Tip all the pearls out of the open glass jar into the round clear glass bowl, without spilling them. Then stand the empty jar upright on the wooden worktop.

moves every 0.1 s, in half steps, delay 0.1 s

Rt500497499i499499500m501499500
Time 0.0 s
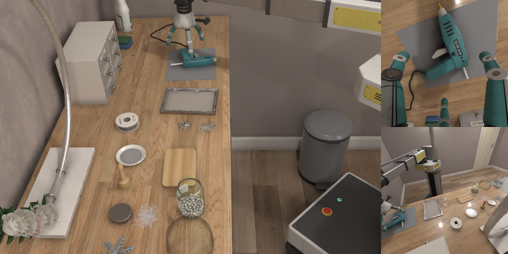C541 R478717631500600500426500432142t500418647i571541647m429541647e500656620

Rt500489495i496498501m504498501
Rt500490495i484491505m516491505
Ri484491505m516491505
Ri483490504m517490504
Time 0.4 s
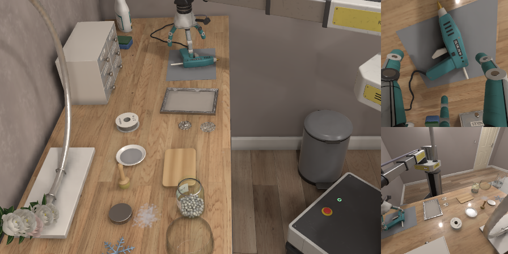C541 R478717631500600500426500433140t500409642i562536650m438536650e500656620

Ri483490502m517490502
Ri483490501m517490501
Ri486492500m514492500
Ri489494499m511494499
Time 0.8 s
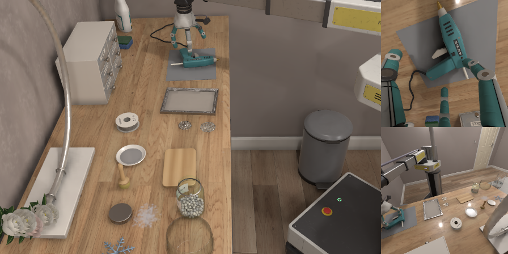C541 R478717631500600500426500433106t500408642i539523653m461523653e500656620

Ri492496498m508496498
Rt500499499i494497498m506497498
Rt500497499i495497498m505497498
Rt500497499i495497497m505497497
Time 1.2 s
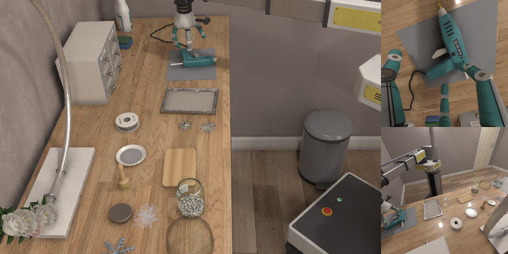C541 R478717631500600500426500433094t500407641i531518651m469518651e500656620

Rt500497499i496497497m504497497
R499500498t500497499i497498498m503498498
R497500493501504502500i498498498m502498498
R491500480503508503500t500500499
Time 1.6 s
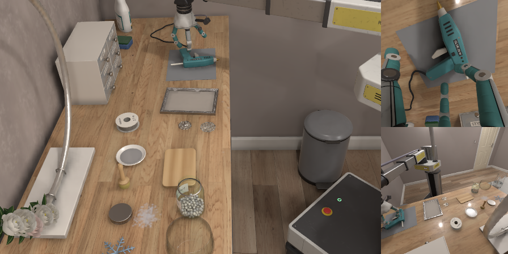C541 R478717630500600500426500433089t500402639i526515647m474515647e500656619

R484500457507516506500t500502500
R474498430509526511500t500501500
R465496404512536519500t500499500
R462494386512542523500
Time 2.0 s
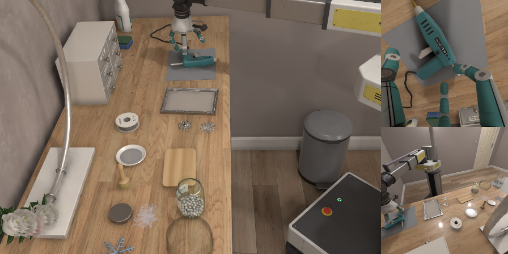C541 R473717618493600507416497446087t500403639i525514646m475514646e500656605

R463492374509544527500
R466488371506544530500
R470486369501544532500
R473484368497542534500
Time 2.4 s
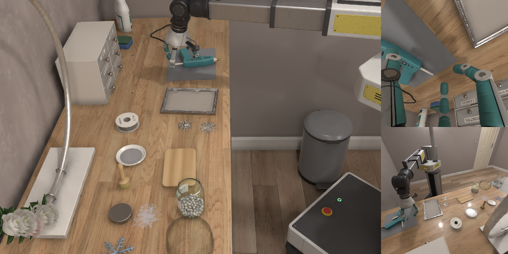C541 R465715593477596516405482474087t500402639i525514646m475514646e503656577

R481482369494542535500
R486478367490540537500
R491476367486538539500
R494474365482536538500
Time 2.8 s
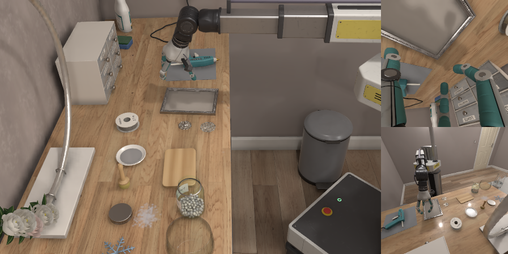C541 R462711569461590519408461499087t500402639i525514646m475514646e509656558

R501472365479534537500
R508470366475530537500
R513468368470528537500
R517466368468526536500
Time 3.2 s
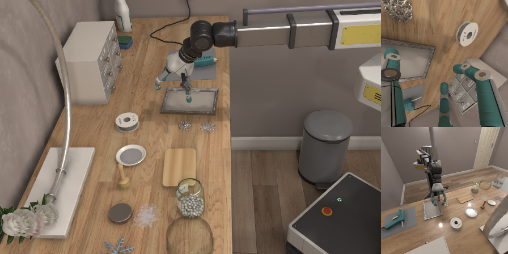C541 R463704539441579516426439529087t500402639i525514646m475514646e523656530

R522466369464524533500
R529466370461520532500
R535464374459518531500
R540462376456516530500
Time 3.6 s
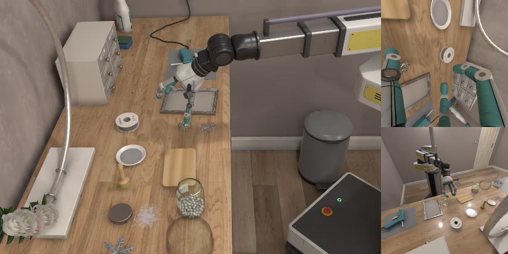C541 R468697513427568508447436555087t500402639i525514646m475514646e537656513

R545462376453514527500
R549462381451510523500
R554460383450508521500
R559460385450506520500
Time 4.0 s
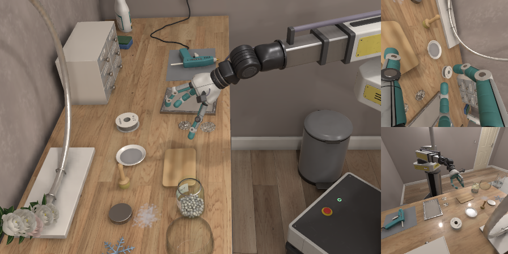C541 R477689488417555494462451578087t500402639i525514646m475514646e552656500

R565460387448502516500
R570460394447500514500
R571462402448498511500
R568464410451498508500
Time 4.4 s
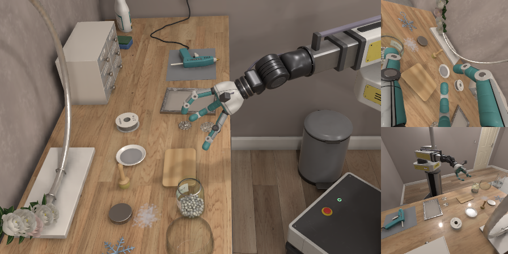C541 R491681466412541478467478592087t500402639i525514646m475514646e567656490

R558470427460496504500
R545478448468496503500
R528486468481496502500
R514492483489498500500
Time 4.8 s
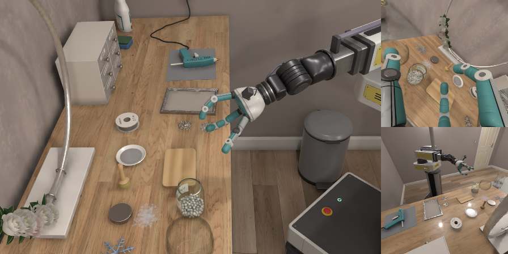C541 R501676454411533468465498594087t500402639i525514646m475514646e576656486

R506496493
hold
hold
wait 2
R500506500e500508500
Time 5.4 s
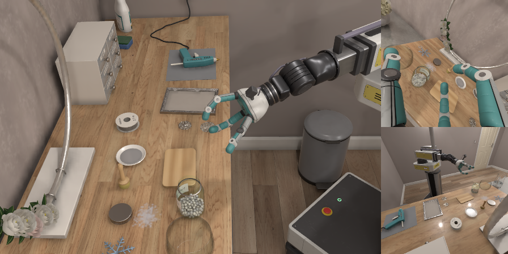C541 R501676453412533467465500594087t500402639i525514646m475514646e577656486

R500518500e500518500
R500532500e500532500
R500544500e500542500
R500554500e498548501
